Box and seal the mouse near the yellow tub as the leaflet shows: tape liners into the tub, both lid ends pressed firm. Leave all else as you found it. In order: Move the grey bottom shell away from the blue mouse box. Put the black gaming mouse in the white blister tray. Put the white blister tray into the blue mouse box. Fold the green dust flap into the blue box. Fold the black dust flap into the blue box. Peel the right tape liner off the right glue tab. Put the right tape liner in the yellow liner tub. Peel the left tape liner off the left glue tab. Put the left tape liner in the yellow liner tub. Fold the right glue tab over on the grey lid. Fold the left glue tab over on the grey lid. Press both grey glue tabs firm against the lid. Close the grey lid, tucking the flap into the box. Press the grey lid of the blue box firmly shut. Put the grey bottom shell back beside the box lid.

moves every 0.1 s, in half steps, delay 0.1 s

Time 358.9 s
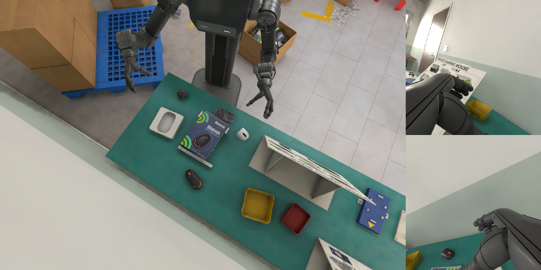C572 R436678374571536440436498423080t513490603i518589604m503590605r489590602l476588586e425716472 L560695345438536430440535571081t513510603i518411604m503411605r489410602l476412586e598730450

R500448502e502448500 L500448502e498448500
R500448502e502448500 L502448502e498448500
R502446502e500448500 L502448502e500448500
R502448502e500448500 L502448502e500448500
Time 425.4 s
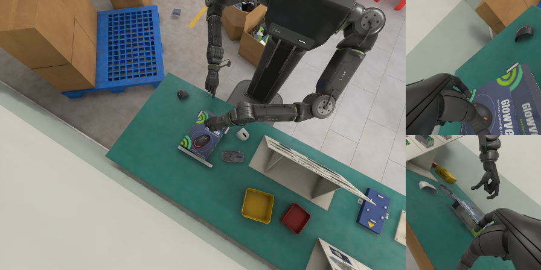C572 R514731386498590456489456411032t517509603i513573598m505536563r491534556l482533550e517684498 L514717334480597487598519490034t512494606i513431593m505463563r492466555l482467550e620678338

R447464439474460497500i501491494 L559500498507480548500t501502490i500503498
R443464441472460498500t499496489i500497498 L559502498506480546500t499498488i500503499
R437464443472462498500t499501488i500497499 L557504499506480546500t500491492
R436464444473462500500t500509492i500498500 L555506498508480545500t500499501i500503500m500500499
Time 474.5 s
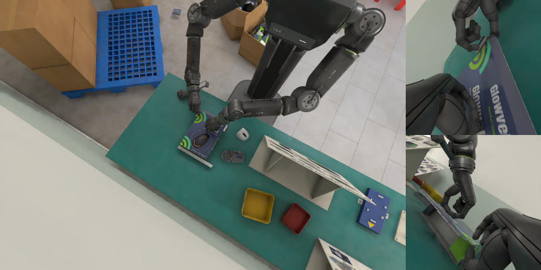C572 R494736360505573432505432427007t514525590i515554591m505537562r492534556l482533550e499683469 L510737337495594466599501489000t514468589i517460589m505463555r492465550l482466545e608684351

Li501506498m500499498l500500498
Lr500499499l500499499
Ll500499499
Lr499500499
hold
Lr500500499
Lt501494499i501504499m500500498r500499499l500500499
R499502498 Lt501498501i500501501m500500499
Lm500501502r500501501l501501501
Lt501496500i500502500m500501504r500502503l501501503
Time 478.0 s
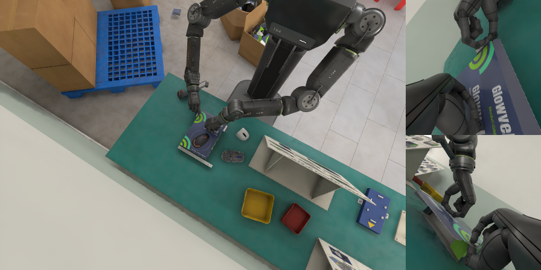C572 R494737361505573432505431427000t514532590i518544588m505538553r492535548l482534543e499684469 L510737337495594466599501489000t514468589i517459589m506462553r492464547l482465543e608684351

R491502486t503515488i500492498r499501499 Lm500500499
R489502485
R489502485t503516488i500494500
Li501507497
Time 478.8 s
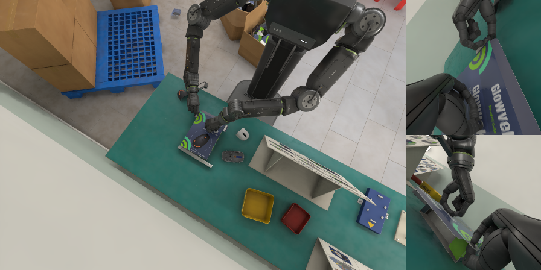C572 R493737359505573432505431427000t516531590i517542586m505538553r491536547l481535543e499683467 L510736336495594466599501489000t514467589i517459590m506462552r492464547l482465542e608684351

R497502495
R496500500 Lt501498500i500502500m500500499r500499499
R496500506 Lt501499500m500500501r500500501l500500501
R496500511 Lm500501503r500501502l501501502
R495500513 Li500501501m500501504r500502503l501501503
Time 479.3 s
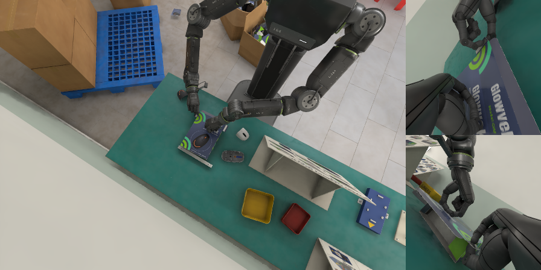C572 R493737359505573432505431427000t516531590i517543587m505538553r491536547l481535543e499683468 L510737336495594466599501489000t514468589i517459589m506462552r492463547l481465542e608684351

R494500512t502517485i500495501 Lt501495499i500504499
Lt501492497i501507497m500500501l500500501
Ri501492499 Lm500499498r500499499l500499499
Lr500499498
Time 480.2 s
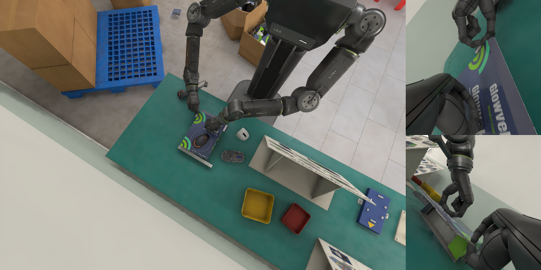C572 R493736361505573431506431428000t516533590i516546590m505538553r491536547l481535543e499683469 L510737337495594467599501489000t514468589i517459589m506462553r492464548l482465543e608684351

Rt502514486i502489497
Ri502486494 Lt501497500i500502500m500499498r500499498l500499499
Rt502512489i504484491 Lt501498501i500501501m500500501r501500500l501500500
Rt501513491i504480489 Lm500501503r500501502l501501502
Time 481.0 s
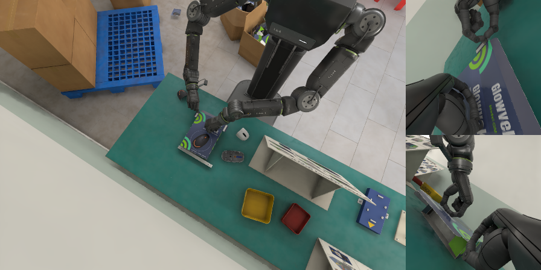C572 R492736363505573432505431427000t518534590i516544592m505538553r491536547l481535543e499682471 L510737336495594466599501489000t515467589i518459589m506463555r492465549l482466544e608684351

Rt500514488i502490494 Lm500499498r500499498
Rt500506496i501496499 Ll500499499
Rt500499500i500501501
Ri499502501
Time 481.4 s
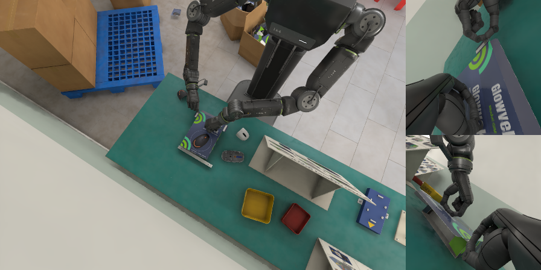C572 R492736363505573432505432427000t518534590i516543591m505538553r491536547l481535543e499682471 L510737336495594467599501489000t514467589i517459589m506462553r492464547l482465543e608684351

Rt500498500i500503501 Lt501494498i500506498m500500499
Rt498494500i499507500m500499503r500498502l500498502 Lt500499501i499501501r500500499
Rt497487500i499511499m500499506r501497503l500499503 Li499501501m500501501r500500501l500501501
Rt496487500m500499506r500499505l501498504 Lm500501503r500501502l501501502
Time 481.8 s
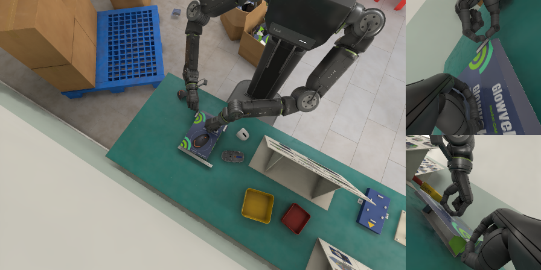C572 R492736363505573432505432427000t518531590i516547592m505537554r491535548l481535543e499682471 L510737336495594467599501489000t514468589i517459589m506462552r492464547l482465543e608684351

Rt498494501m500500505r500500503l501499502 Lt501496499i500503499m500501504r500501503
Rt499500500i499501500m500500504r500499503l500500501 Lt501493498i501506498m500500502
Rt500503500r500500502l500500501 Lt501492497i501506497m500500499r500500499
Rr500500502 Ll500500499
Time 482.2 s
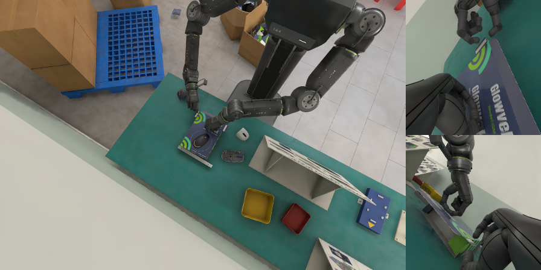C572 R492736363505573432505432427012t515521591i515556591m505536561r491533552l482533547e499682471 L510737337495594466599501489000t514468589i517459589m506463556r492465549l482466544e608684351

Rl500500501 Lm500500498
R503502496500492500500r500500502l500500501 Lm500499498r499499499l500499499
R504504494497484499500l500500501
R504506489496474500500l501500501 Lr500499499
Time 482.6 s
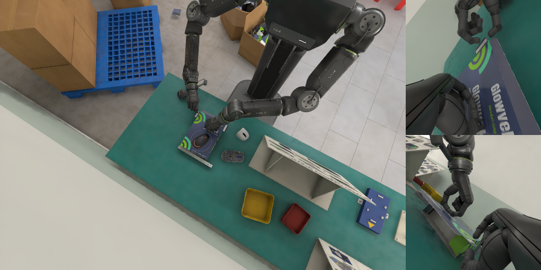C572 R492737363506573432507432427010t515523590i514556592m505536562r492533555l481533548e498682471 L510737336495594466599501489000t514468589i517459589m506462553r491464548l482465543e608684351

R505504487495468498500
R504502485497462499500l501500501 Lt501493498i500506498r500500499l500500499
R502500486499460498500 Lt501498501i500501501m500500499r500500499
R501498484502458499500 Lm500500501r500501501l500501501
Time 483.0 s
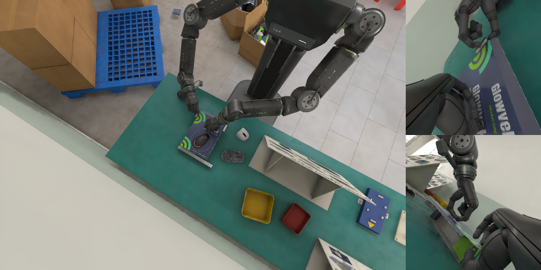C572 R493737361519571432519429432010t515523590i514556592m505536562r492533556l482533549e495679463 L510737336495594466599501489000t514468589i518459589m506462553r492464547l482465543e608684351

R502498486502458499500 Lt500499500m500501503r500501502
R501498484503458501500 Lr500501503l501501502
R501498484501460502500 Lt501498500m500501503l501501502
R501498488500470500500 Lt501494499i500504499
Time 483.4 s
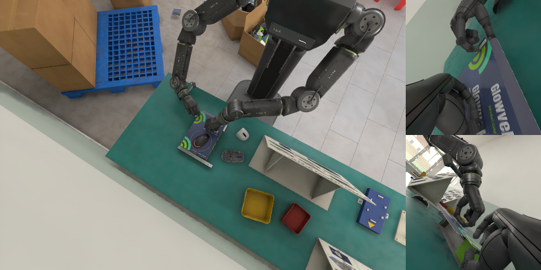C572 R494737359535571439535429438010t515523590i514556592m505536562r492533556l482533550e493678452 L510737336495594466599501489000t514468589i517459589m506463555r492465549l482466544e608684351

R501498493 Lt502492498i501506498m500500499r500500499l500499500
Lr500499498l500499499
Lm500500498l500499498
Lt501492497m500499498r500499498
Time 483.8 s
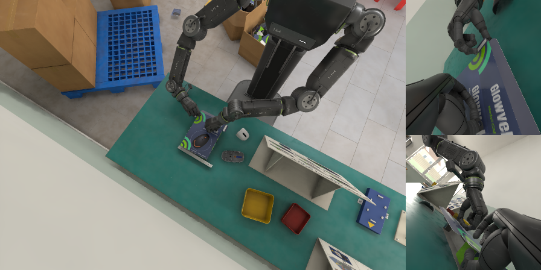C572 R494737358541571443541429442010t515523590i514556592m505536562r492533556l482533550e494678444 L510737337495594466599501489000t514468589i517459589m506463555r492464548l482465544e608684351

hold
R502498499501498502500t500504500i501496500
R501494497501496502500t500503499i501497499
R499490498501494502500t499500500i500499500
R498488496500494500500t500501500i500499500
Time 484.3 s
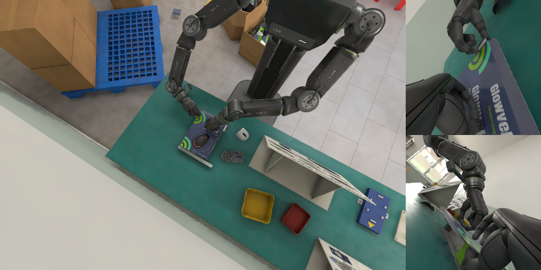C572 R494736358542571443542430443006t515526590i515553591m505536562r492533556l482533550e494678444 L510737337495594466599501489000t514468589i517459589m506462553r492464547l482465543e608684351

R500490496500494500500t501505498i501493497m500500499r500501498l500500499
Rt501512494i502487493m500500497r500500497l500500498
R501496497t502514492i503487492
Rt501509496i501494497m500500497r500500498l500500498
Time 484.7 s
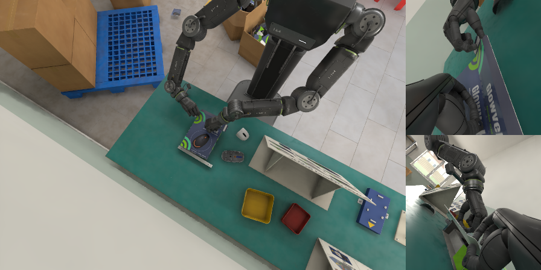C572 R494735357543571445544430444000t515532587i516544587m505536560r492533553l482533548e494677443 L510737337495594466599501489000t514468589i517459589m506462553r492464547l482465543e608684351

Rt499496503i498508505m500500502r500500502l500500501
Rt499495503i498509506r500500502
Rt499494503i498510506
Rt499496502i500502501m500500502r500500501l500500501
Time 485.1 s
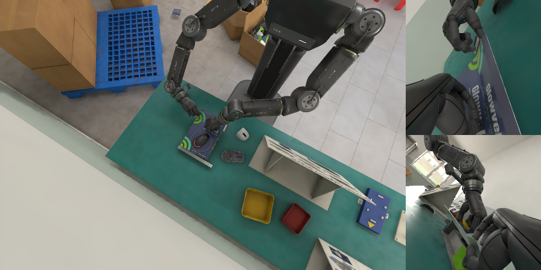C572 R494735357543571445544430444003t515528590i515551592m505536561r492533555l482533549e494677443 L510737337495594466599501489000t514468589i517459589m506462553r492464547l482465543e608684351

Rt499501500i500498499
Rt500507500i501493499
Rt500504499
Rt501500499i501495500
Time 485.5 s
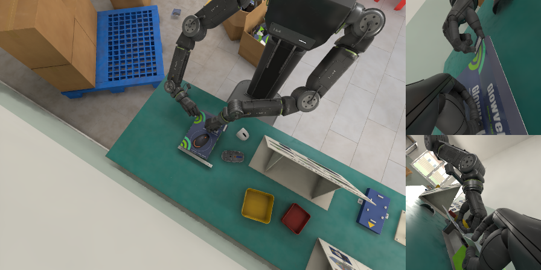C572 R494735357543571445544430444000t514530591i515548592m506536563r492533555l482533549e494677443 L510737337495594466599501489000t514468589i517459589m506462553r492464547l482465543e608684351

R502500499i500495499
Rt500500499i500499499
Rt500504498i500497498m500500498r500501499
Rt501508496i501495496m500500497r500500497l500500498
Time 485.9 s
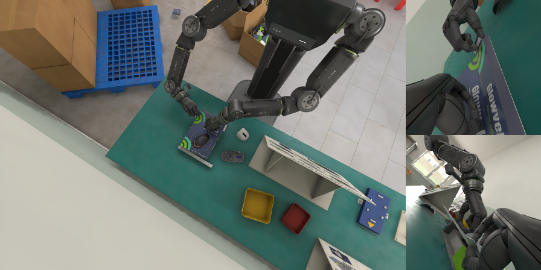C572 R494735357543571445544430444000t515528590i516545591m506536563r492533555l482533549e494677443 L510737337495594466599501489000t514468589i517459589m506462553r492464547l482465543e608684351

Rt501509496i501494496l501500498
Rm500500497r500500498
Rt500509496i501494497r500500498l501501498
Rm500500497r500500498l500500498
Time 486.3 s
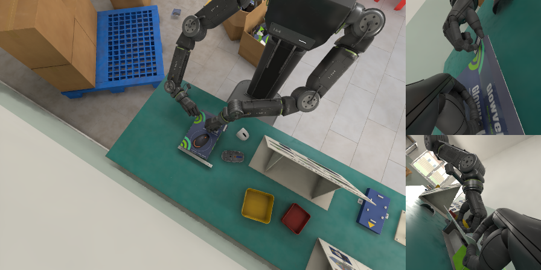C572 R494735357543571445544430444000t515531590i516543590m506536558r492534552l482534547e494677443 L510737337495594466599501489000t514468589i517459589m506462553r492464547l482465543e608684351

Ri501494497r500500498l500500498
Rt501509495m500500497r500500498l500500498
Rr500500498
hold
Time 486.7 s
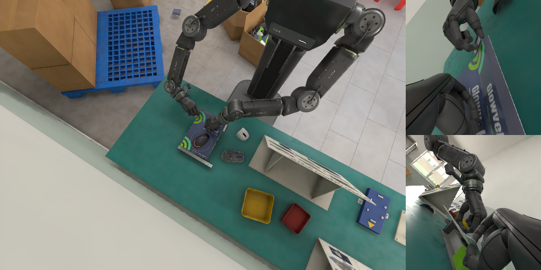C572 R494735357543571445544430444000t515531590i516543590m506536556r492533550l482534545e494677443 L510737337495594466599501489000t514468589i517459589m506462553r492464547l482465543e608684351

Rm500501498r500501498l500501499
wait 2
R498500501
R495502503
R491502504i501494497r499501499l500500499
R491502504
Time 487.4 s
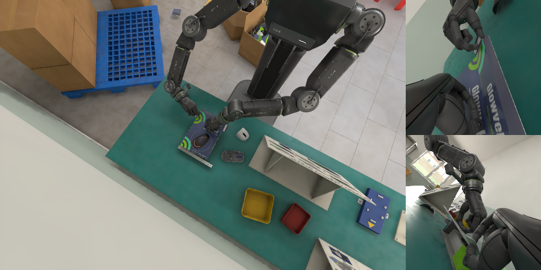C572 R493735358544571445544429444000t515531590i516543590m506537553r492534548l482535544e494677443 L510737337495594466599501489000t514468589i517459589m506462553r492464547l482465543e608684351

R491502504
hold
Ri502492496r500501500
hold
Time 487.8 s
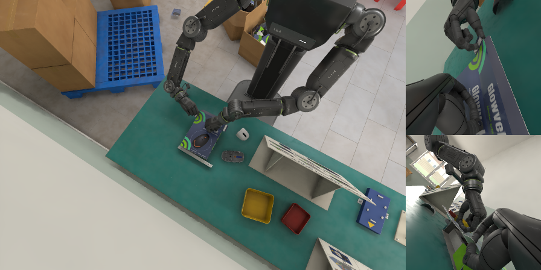C572 R493735358544571445544429444000t516532590i516544591m506537553r491535547l482535543e494677442 L510737337495594466599501489000t514468589i517459589m506462553r492464547l482465543e608684351

hold
R491500504
R489500505 Lt501497500i500502500m500499498r499499498l500499499
R487500506 Lt501498501i500501501m499500500r499500500l501500500
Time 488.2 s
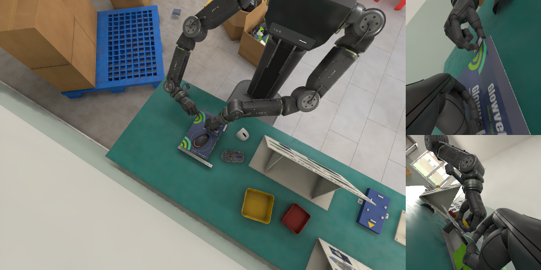C572 R492735358544571445544429444000t516532590i516544592m506537553r491536547l482535543e494677442 L510737337495594466599501489000t514468589i517459589m506462553r492464547l482465543e608684351

Lt501497500i500502500m500501502r500501502l500501502
Lt501494498i501505498m500501503
Lt501492497i501507497m500500501r500500501l500500501
Lm500500499r500499499l500499499
hold
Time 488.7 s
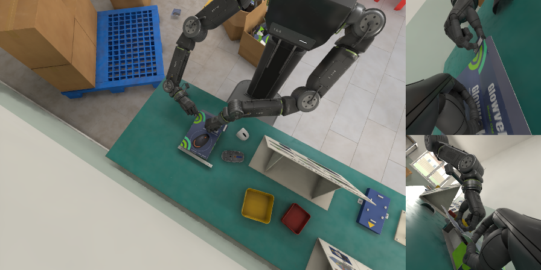C572 R492735358544571445544429444000t516533590i516545592m506537553r491536547l482535543e494677442 L510737337495594466599501489000t514468589i517459589m505463554r491464548l482465544e608684351

R500500500500500500500t499507496i502490494 Lm500500499
Lr500500499
hold
Ri502490493
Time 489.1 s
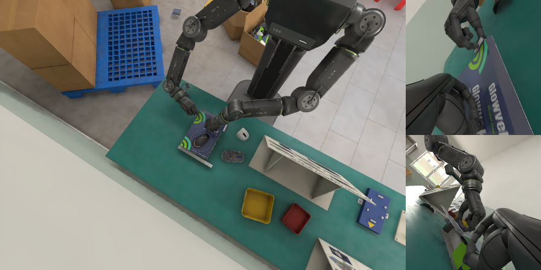C572 R492735358544571444544429444000t516532590i516545592m506537553r491536547l482535543e494677442 L510737336495594466599501489000t514468589i517459589m505463553r492464547l481465543e608684351

R500500500
hold
R500500500
hold
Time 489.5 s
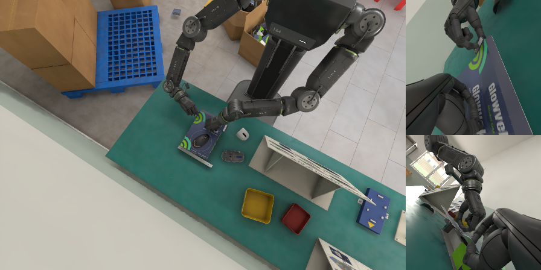C572 R492735358544571444544429444000t516532590i516544592m506537553r491536547l482535543e494677442 L510737336495594467599501489000t514468589i517459589m505463553r492464547l481465543e608684351

Rt499505497i502493495 Lt501495499i500504499m500499498r500499499l500500499
Rt500501499i501498499 Lt501499500i500501501m500500499
Rt500499500i499500500 Lm500500502r500501501l501501501
Ri498502500 Lt501495499i501504499m500501503r500502503l501501502
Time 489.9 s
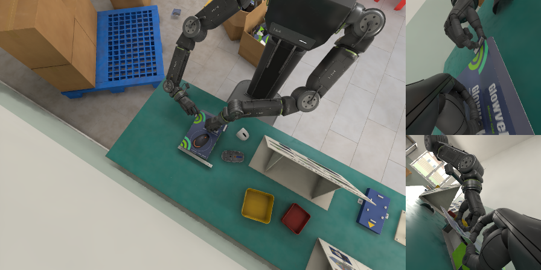C572 R492735358544571444544429444000t516531591i518544592m506537553r491536547l482535543e494677442 L510737337495594466599501489000t514468589i517459589m505462552r492463546l481465542e608684351

Rt500499499i499502500 Lt501492498i501506498r500501502
Rt500498500i499503500 Lm500500499l500499500
Rt500494500i499508500m500500502r500500501l500500501 Li500506498r500499499
Rt499493500i499508500m500500505r500500503l500499503 Ll500500499
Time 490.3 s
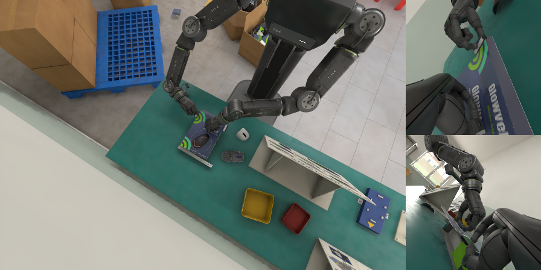C572 R492735359544571444544429444001t516529590i516548592m506537553r491536547l482535543e494677442 L510737337495594467599501489000t514468589i517459589m505463554r492465549l482465544e608684351

Ri499506500m500499506r500499503l501498505 Lr500499499l500500499
Rt499499500m500499506r500498505l500499503
Rr500499503
Rr500501503l500500501
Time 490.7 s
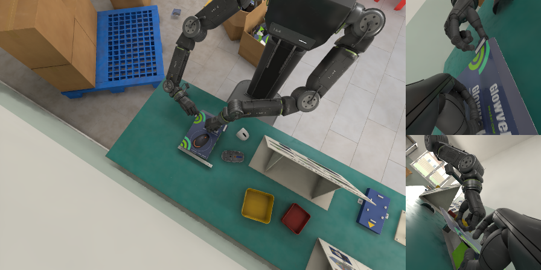C572 R492735358544571445544429444009t515524590i514555592m506536561r491534552l481533547e494677442 L510737337495594466599501489000t514468589i517459589m505463553r492463547l481465543e608684351

Rm499500501r500500502 L505514496
R498502501500504500500l501500501 L503502496
R496502502500508500500l501500501 L496490495
R498502501500510500500r500500501l501500501 L474488497500494500500t501492497e466474503
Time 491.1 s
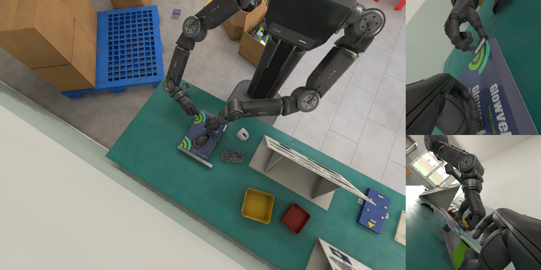C572 R492735358543571444543429444008t515524590i514555592m505536562r491534554l482533548e494677442 L510736337496594467599500489000t514468589i517459590m505463553r492463547l481465543e608684351

R503502501501510502500l500500501 L450492497500490500500e436454515
R507500501500510500500l500500501 L433496503500488500500e410438534
R507500501500510500500l500500501 L428498501497488499500e394432562
R507500501500510500500 L434496501498490501500e397438580
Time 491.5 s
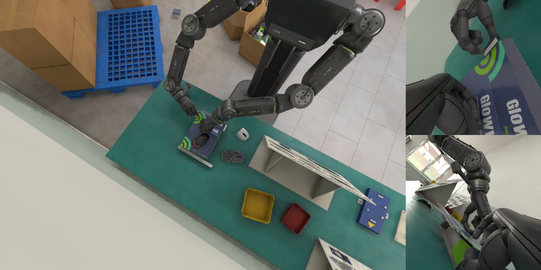C572 R491736358540571442540430441008t515524590i514555592m505536562r492534555l482533549e493677446 L502736336498594467600500494000t514467590i517459591m505463553r492463547l481465543e600678352

R506500499500510500500 L457496498498492501500
R506500499 L480496501
Lt501498499i500502499m500499498r499500498l500499499
Lt501499499i500501499m500500501r500501500l501500500
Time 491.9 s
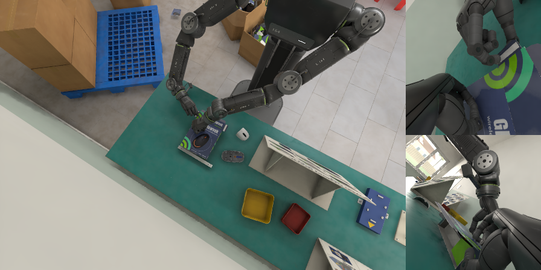C572 R492736358537571440537430439008t515524590i514555592m505536562r492534555l482533550e493677449 L494736336500594466600499498000t514467590i516459591m505462553r492463547l481465543e586670363

Lm500501502r500501502l501501502
Lm500501504r500501503
Lt500499499l500501502
Lm500500502r500501502
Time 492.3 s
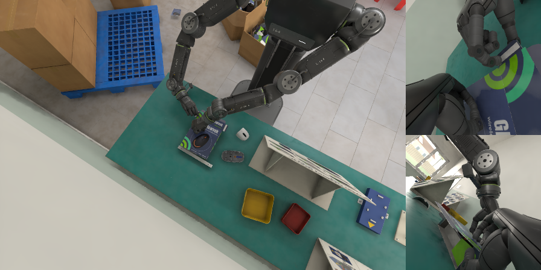C572 R492736358537571440537429439008t515524590i514555592m505536562r492534555l482533550e493677449 L494736336500594466600500498000t514468590i516459590m506463556r492465549l482466545e586670364

Li500501500l500500501
R505496502 L508496503m500500501
hold
hold
Lt501498500i500502499
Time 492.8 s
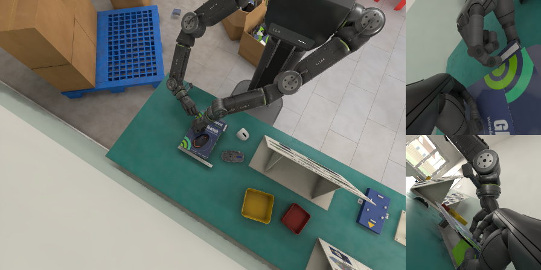C572 R492736358537571440537430439008t515524590i514555592m505536562r492534555l482533550e493677449 L494736336500594466600499498000t514468590i516458591m506463557r492466551l482466546e587670363

L505498502
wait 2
R504498500500504500500 L503496505500504509500
R506498499500508500500 L497494512500508524500
R508500498498512501500 L494500516501510530500e535526470
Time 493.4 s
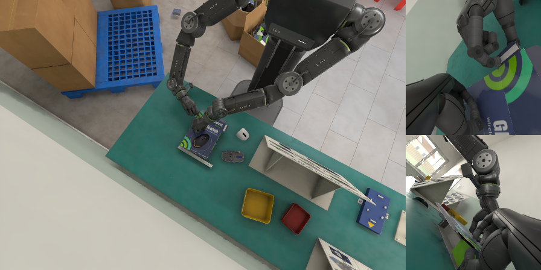C572 R492736358536571440536430439008t515524590i514555592m505536562r492534555l482533550e493677449 L494735336497594466600502497000t514468590i516459591m506463557r492466551l482466546e588670362

R507500497499514503500 L496508515501508526500e524518484
R507500497498516501500 L499518512501506517500e505510502
R505500497500516500500 L502524508
R505500496500514500500 L503528505t502495498i501504498
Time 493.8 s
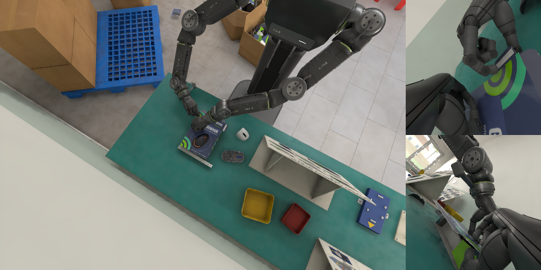C572 R493736357530571436531429436008t515524590i514555592m505536562r492534555l482533550e493678453 L492736338482593467598516493000t513468589i516459590m506463557r492466551l482466546e592674359

Lt502492497i501507496m500500499r500499499l500500499
Lt503493498i501507497m500500498r500499498
L504522500l500499498
Lm500500498r500499498
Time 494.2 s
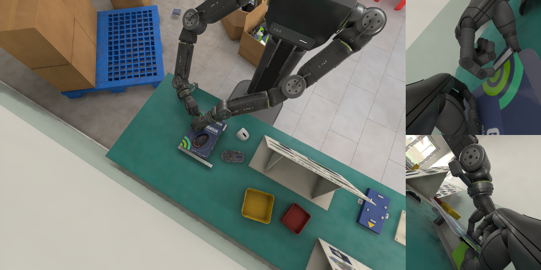C572 R493736357528571435528430435008t515524590i514555592m505536562r492534555l482533550e494678454 L492737339481593467598517492000t512467588i517459589m506463555r492464549l481465544e591674360

hold
L504522500
Lm500499499r500500499
R497500499
R495500498
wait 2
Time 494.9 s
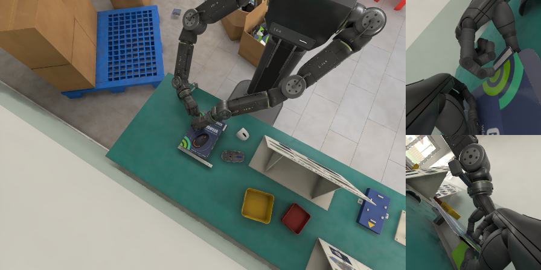C572 R493736357528571435528430435008t515524590i514555592m505536562r492534555l482533550e494678454 L492737339481593467598517492000t512467588i517459589m506462553r492464547l481465543e591674360

hold
R498498501500504500500t500503500i500496500
R496496502500508500500t500501499i500498499
R493496503500510500500t500504498i501495497m500500499r500500499l500500499
R493496503500510500500t500502500i500498500m500501501r500499500l500500501
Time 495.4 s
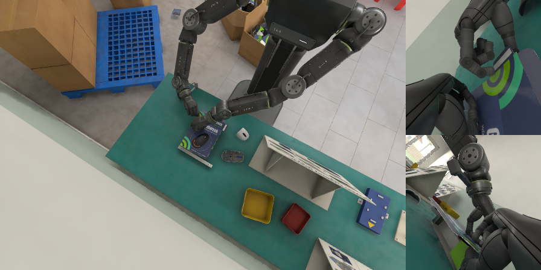C572 R493736357527571435527429435006t515526590i515553592m505536562r492534555l482533550e494678455 L492737339481593467598517492000t512467588i517459589m506462553r492464547l481465543e591674360

R495496503t500501500i500497500m500501500l501500500
Rt501504498i501495498m500500498r500500498l501500498
Rt501508497i502492496
Rt500506497m500500497r500500497
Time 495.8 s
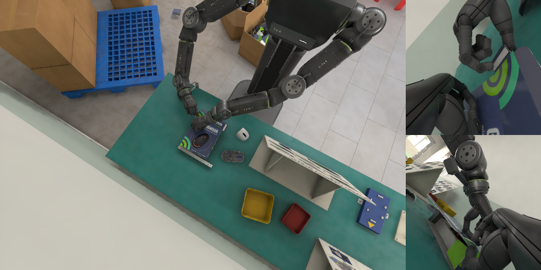C572 R492735357524571434524430433002t515528589i515549591m505536561r492534554l482533549e494678457 L492737339481593467598517492000t512467588i517459589m506462553r492464547l481465543e591674360

Rt499497502i499504503m500500502r500500502l500500502
Rt499495503i498507504m500500503r500500502l500500501
Rt500502500i499498500m500500502l500500501
Rt502511495i502489494m500501498r500501498l500500499
